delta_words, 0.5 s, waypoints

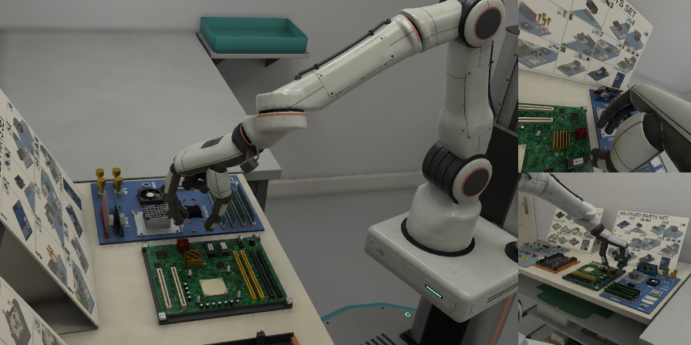R -49 718 1063, -2 100 2, -95 -2 30, 39, tips 22 36 177, 34 96 178, 9 96 178, -14 57 94, -30 56 85. Base. Camera 791, 5 49 87, 99 -11 0

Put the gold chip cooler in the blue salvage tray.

R right 5 down 11 near 65 tipnear 1 ccw 32 tipleft 1 open 1t500500500m500500500r500500500l500500500 B500500500
